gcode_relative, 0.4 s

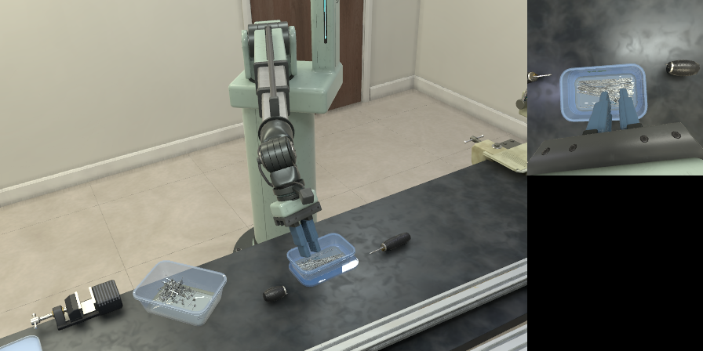R 854 343 47, 26 35 -90, 80 -60 0, 17. Camera 1733 593 792, -80 -31 -52, -32 94 -7

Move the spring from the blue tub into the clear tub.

G91 G1 X0.0 Y2.5 Z-15.4 A0.0 B0.0 C0.0 S17.4
